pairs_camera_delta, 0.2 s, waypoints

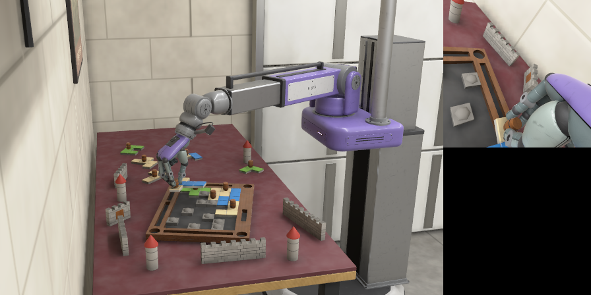R -136 99 1549, 10 95 30, -84 24 -49, 9, tips 15 35 122, 24 59 122, 6 58 122, -8 28 64, -17 31 56. Base. Camera 672, -1 -95 -32

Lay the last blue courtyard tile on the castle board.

position x=+7 y=+41 z=-42 rotation rx=-0.4 ry=-9.5 rz=-4.1 grip=-9 thumb thumb_x=+3 thumb_y=+19 thumb_z=-8 index index_x=-2 index_y=-11 index_z=-4 middle middle_x=+0 middle_y=-9 middle_z=-4 ring ring_x=+0 ring_y=+0 ring_z=+0 little little_x=+0 little_y=+0 little_z=+1 | base forward=+1 left=+0 turn_left=+0.0
